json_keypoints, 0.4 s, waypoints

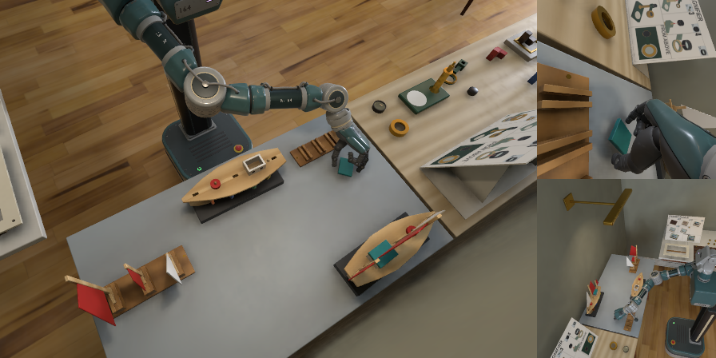R 652 189 19, 32 -35 -88, 74 68 0, 38, tips 15 10 124, 15 83 125, 6 43 74, -10 40 66, -21 39 59. Base. Camera 874 -294 825, -34 29 -89, 55 83 6
{"arm": {"points": [613.8, 230.9, 125.0, 630.6, 169.8, 19.1, 673.3, 209.0, 19.1], "thumb": [14.9, 10.2, 124.4], "index": [15.4, 83.0, 124.9], "middle": [5.8, 43.3, 73.8], "ring": [-9.8, 40.2, 65.8], "little": [-21.0, 38.9, 59.2]}, "base": [0.0, 0.0, 0.000]}

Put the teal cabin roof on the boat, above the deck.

{"arm": {"points": [613.0, 231.6, 123.1, 632.4, 171.5, 17.7, 671.0, 207.6, 17.4], "thumb": [14.9, 14.2, 124.4], "index": [14.4, 77.0, 124.9], "middle": [5.8, 43.3, 73.9], "ring": [-9.9, 40.3, 65.6], "little": [-21.4, 39.0, 58.7]}, "base": [0.0, 0.0, 0.001]}
